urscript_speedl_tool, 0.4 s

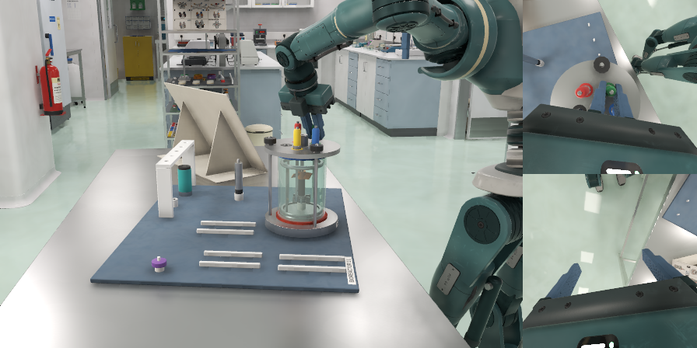R 464 97 1620, 0 100 0, -86 0 -51, 110. L 122 247 1213, 26 89 37, 81 0 -58, 15. Base. Camera 474, 0 27 96, 100 0 0

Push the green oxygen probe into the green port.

speedl(in_tool([0.000, 0.000, 0.000, 0.00, 0.00, 0.00]), a=5) # right
rq_move(0) # right
speedl(in_tool([0.000, 0.000, 0.000, 0.00, 0.00, 0.00]), a=5) # left
rq_move(188) # left
set_base([0.000, 0.000, 0.000])
